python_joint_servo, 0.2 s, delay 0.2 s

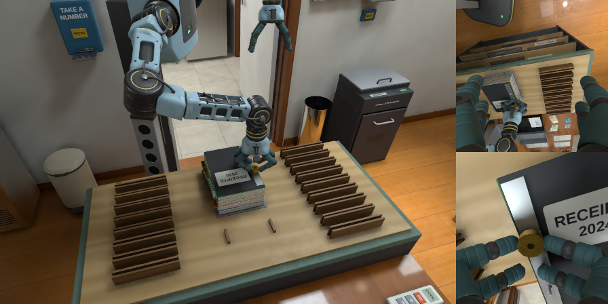R joints 25 75 -44 102 72 -76 -164, 407 -406 102, -1 0 -100, -99 -13 1, 21, tips 19 -20 109, 19 18 110, -19 14 109, -19 -15 109. L joints 117 13 -100 95 -64 71 91, 418 -71 372, 5 -23 -97, 97 23 0, 112, tips 19 66 131, 19 -66 131, -19 -66 131, -19 66 131. Torso joints 845. Base. Camera 449 -1105 768, -14 75 -65, 99 16 -2
right.servo_j([0.428, 1.302, -0.764, 1.785, 1.251, -1.324, -2.864])
right.gripper.move(0.021)
right.move_thumb(0.019, -0.020, 0.109)
right.move_index(0.019, 0.018, 0.110)
right.move_middle(-0.019, 0.014, 0.109)
right.move_ring(-0.019, -0.015, 0.109)
left.servo_j([2.044, 0.234, -1.750, 1.656, -1.121, 1.243, 1.590])
left.gripper.move(0.112)
left.move_thumb(0.019, 0.066, 0.131)
left.move_index(0.019, -0.066, 0.131)
left.move_middle(-0.019, -0.066, 0.131)
left.move_ring(-0.019, 0.066, 0.131)
torso.move(0.845)
base.move(0.000, 0.000, 0.000)

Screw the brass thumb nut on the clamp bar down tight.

right.servo_j([0.427, 1.286, -0.752, 1.774, 1.239, -1.333, -2.653])
right.gripper.move(0.002)
right.move_thumb(0.019, -0.002, 0.095)
right.move_index(0.019, -0.007, 0.088)
right.move_middle(-0.019, -0.006, 0.093)
right.move_ring(-0.019, 0.004, 0.093)
left.servo_j([2.045, 0.235, -1.750, 1.658, -1.121, 1.243, 1.591])
